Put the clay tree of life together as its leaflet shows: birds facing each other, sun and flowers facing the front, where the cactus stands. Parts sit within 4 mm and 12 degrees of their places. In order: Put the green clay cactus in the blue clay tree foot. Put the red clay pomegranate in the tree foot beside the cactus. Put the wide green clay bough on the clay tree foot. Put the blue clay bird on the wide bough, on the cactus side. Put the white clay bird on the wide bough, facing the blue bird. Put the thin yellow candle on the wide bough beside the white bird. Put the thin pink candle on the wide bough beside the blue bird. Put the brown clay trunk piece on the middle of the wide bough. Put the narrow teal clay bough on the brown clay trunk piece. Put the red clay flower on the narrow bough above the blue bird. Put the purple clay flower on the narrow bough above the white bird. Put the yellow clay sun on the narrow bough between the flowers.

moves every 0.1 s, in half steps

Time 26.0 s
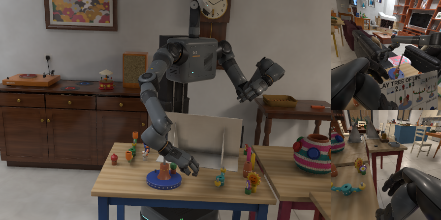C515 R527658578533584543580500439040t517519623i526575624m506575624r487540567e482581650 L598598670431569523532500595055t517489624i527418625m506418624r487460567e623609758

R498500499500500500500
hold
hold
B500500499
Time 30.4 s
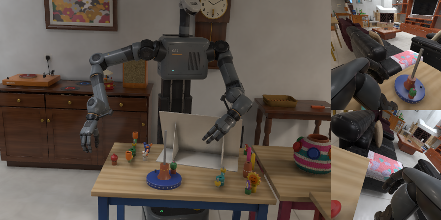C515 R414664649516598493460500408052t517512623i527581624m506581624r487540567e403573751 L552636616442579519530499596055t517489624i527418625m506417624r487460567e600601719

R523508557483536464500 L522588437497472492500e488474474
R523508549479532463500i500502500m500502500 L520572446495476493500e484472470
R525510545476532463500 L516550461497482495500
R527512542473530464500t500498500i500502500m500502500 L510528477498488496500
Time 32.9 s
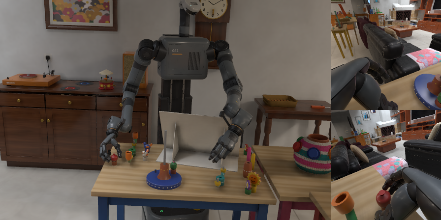C515 R439679653548568445425500434049t517515623i526579624m506580624r487540567e448616777 L557650604443582508513500599055t517489624i527418625m506417624r487460567e594594712

Rt500508500i499492500m500492500
Rt500512500i499488500m500489500
Ri499489500m500489500
Ri500501500m500497500
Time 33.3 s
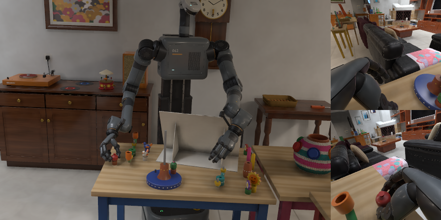C515 R439678652548568445425500434031t517523623i526570625m506570624r487540567e448616777 L557650604443582508513500599055t517489624i527418625m506417624r487460567e594594712

Rt500506499i500497499m500499499r500500499
Rt502519495i499491497m500494497r500500497
Rt502521494i499487497m500491496
Rt502519494r500500497
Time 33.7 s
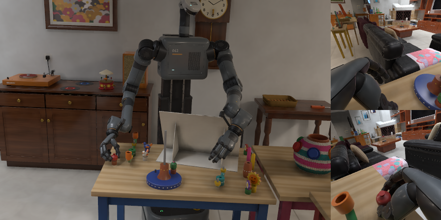C515 R439679652548568445425500434028t517526623i526571624m506569624r487540564e448616777 L557650604443582508513500599055t517489624i527418625m506417624r487460567e594594712

Rt502521494i499485497m500489497r500500497
Rr500500497
Rr500500497
Rr500500497
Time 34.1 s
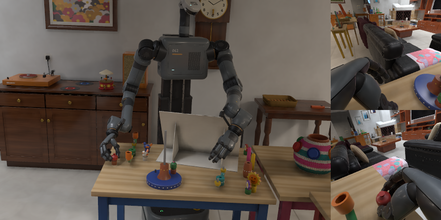C515 R439678652548568445425500434027t517525623i526570625m506568624r487540561e447616777 L557650604443582508513500599055t517489624i527418625m506417624r487460567e594594712

R500498500
R500484500r500501497
R500462500
R494432498500498500500
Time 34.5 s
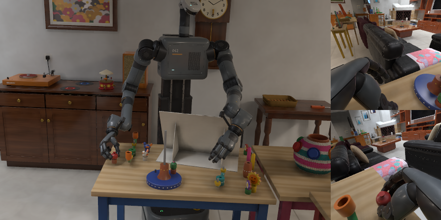C515 R439675652548568445425500434027t516525623i526569625m506568624r487541558e446615779 L557650604443582508513500599055t517489624i527418625m506417624r487460567e594594712

R487408494
R473392485500496500500t504525492i499485496m500489496r500501499
R463386479500494500500t504529490i499484495m500487495e400434493
R458384472500494500500t505532488i499482494m500486494r500501499e397424482
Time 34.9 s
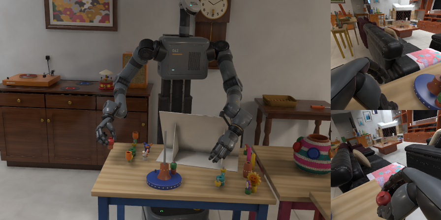C515 R434653650549568446426500432027t516525623i526569625m506568624r487542557e430605780 L557650604443582508513500599055t517489624i527418625m506417624r487460567e594594712

R456386465500494500500
R460384458500494500500m500486495
R470390453500494500500
R493398441500494500500t504525492i499486496m500490497r500501500
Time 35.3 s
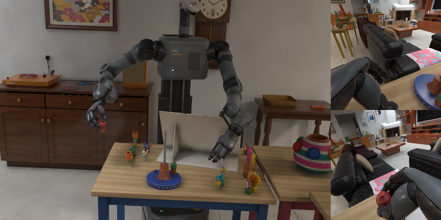C515 R425629641552568448429500429027t516526623i526569624m506568624r486542556e412588772 L556650604443582508513500599055t517489624i527418625m506417624r487460567e594594712

R522418432500494500500t504521494i499488497m500491497e464458432
R559466438500496500500t504520494e492504432
R589510450499496502500t503520494e518548439
R605542464499496502500t503523492i499486496e538574450
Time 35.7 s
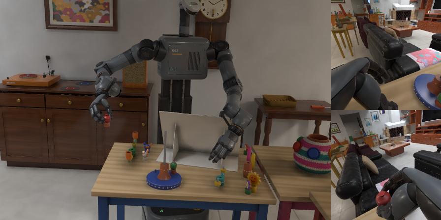C515 R436621628553569451432500427027t517525623i526570625m506568624r486543556e409587758 L557650604443582508513500599055t517489624i527418625m506417624r487460567e594594712

R609560475498494499500t502522494i499487497
R605570485498494499500
R603574491500494500500t503526492i499484496m500489496
R602576493t504529489i499483495m500487495
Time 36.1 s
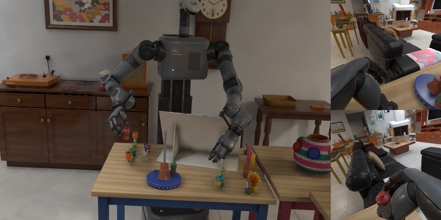C515 R459635624556568453435500424027t517525623i526569625m506568624r486543556e421604751 L557650604443582508513500599055t517489624i527418625m506417624r487460567e594594712

R599578493500496500500t504530489e571560482
R596584496500494500500e573552486
R592584498500494500500t504529490e576548489
R584582501498496499500e575542493
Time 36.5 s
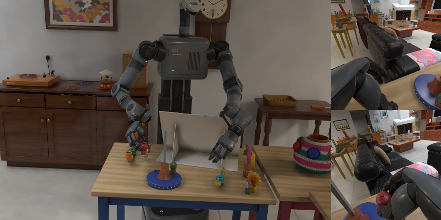C515 R480653623557569455438500421027t517526623i526569625m506568624r486543556e437616748 L557650604443582508513500599055t517489624i527418625m506417624r487460567e594594712

R570576502498496499500e569532496
R547560504500496500500t504527490i499484495m500488496
R526540501
R510522501
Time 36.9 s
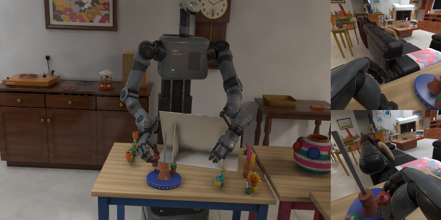C515 R491666623558568456440500420027t517525623i526569625m506568624r486543556e449621747 L557650604443582508513500599055t517489624i527418625m506417624r487460567e594594712

Rt504520494i499488497m500492497
Rt503518495i499489497m500493498
hold
hold
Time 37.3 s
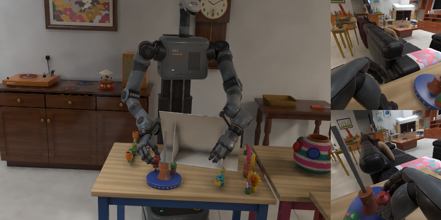C515 R492667623558568456440500420027t517525623i526569625m506568624r486543556e450622747 L557650604443582508513500599055t517489624i527418625m506417624r487460567e594594712

hold
R500502500t503520494i499488497m500492497
R498506499501500498500t503522494i499487497
R500508497503500500500m500491497
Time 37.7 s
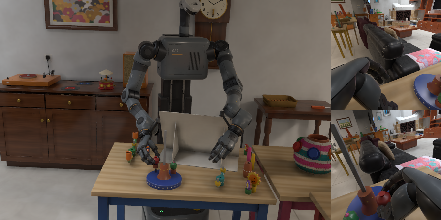C515 R491668623559568457440501420027t517525623i526569625m506568624r486543556e450622747 L557650604443582508513500599055t517489624i527418625m506417624r487460567e594594712

R500508497503500500500t503522493i499487496
R500508497
R501510498
R500510500
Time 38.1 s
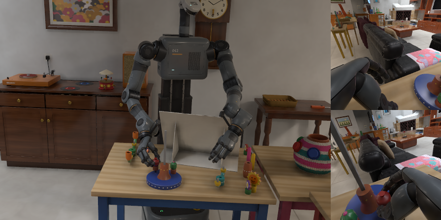C515 R492670622559569457440501420027t517525623i526569624m506568624r486543556e451622746 L557650604443582508513500599055t517489624i527418625m506417624r487460567e594594712

R500510500
R499510502
R500500500t502525492i499485496m500490496
Rt502527491i499484496m500489496
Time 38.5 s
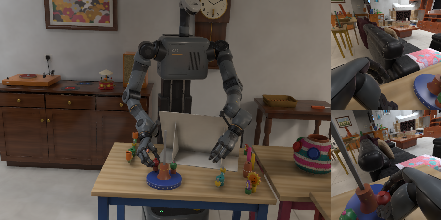C515 R492670622559569457440501420027t518525623i526570624m506567624r486543556e451622746 L557650604443582508513500599055t517489624i527418625m506417624r487460567e594594712

hold
Rt502527491
hold
hold
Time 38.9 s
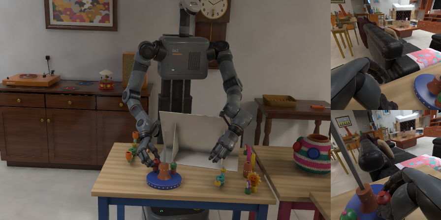C515 R492670622559569457440501420027t518525623i526569625m506567624r486543556e451622746 L557650604443582508513500599055t517489624i527418625m506417624r487460567e594594712

Rt502529490i499483495m500488496
R502502501t502531489i499482495
R502504501500500503500
R502508501499500504500t502530489i499483495
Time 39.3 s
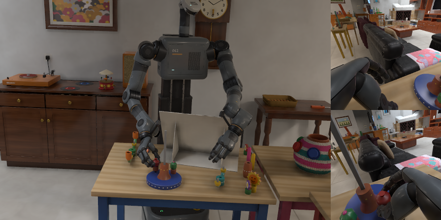C515 R492670622558569457440501420027t518525623i526569625m506567624r486543556e452622746 L557650604443582508513500599055t517489624i527418625m506417624r487460567e594594712

R502514501t502529490
R499518502
R500500500
hold
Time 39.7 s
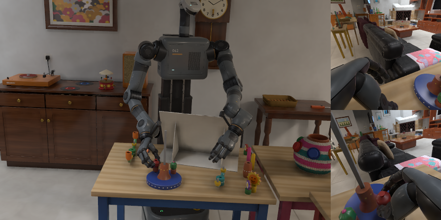C515 R492671622557570457440500420027t517525623i526569625m506567624r486543556e453622746 L557650604443582508513500599055t517489624i527418625m506417624r487460567e594594712

hold
hold
R500496500
hold
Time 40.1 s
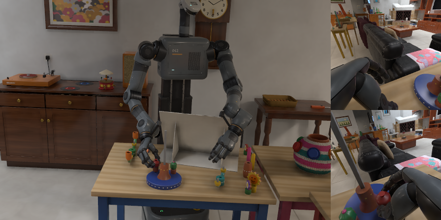C515 R492671622557570457440500420027t517525623i526569625m506567624r486543556e453622746 L557650604443582508513500599055t517489624i527418625m506417624r487460567e594594712

Rt502527491i499484496m500489496
R499498502500498497500
R499500502i499485496m500490496
R499504502t502526491
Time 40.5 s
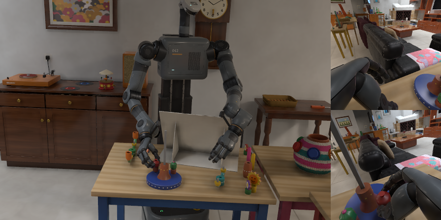C515 R492671622558569457440501420027t517525623i526569625m506567624r486543556e453622746 L557650604443582508513500599055t517489624i527418625m506417624r487460567e594594712

R499508502
R499510502
R499512502
hold
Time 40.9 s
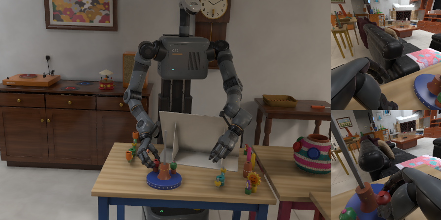C515 R492671622559568456440500420027t518525623i526569625m506567624r486543556e453622746 L557650604443582508513500599055t517489624i527418625m506417624r487460567e594594712

R499512502
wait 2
R500512500
R499516502
R499518502
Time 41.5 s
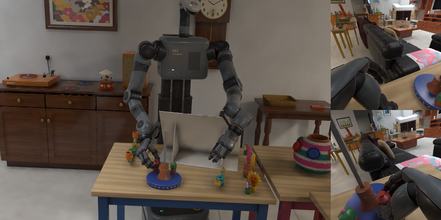C515 R492672622559568457440500420027t518525623i526569625m506567624r486543556e453622746 L557650604443582508513500599055t517489624i527418625m506417624r487460567e594594712

R499520502503500500500
R500520503
hold
hold
R499514502
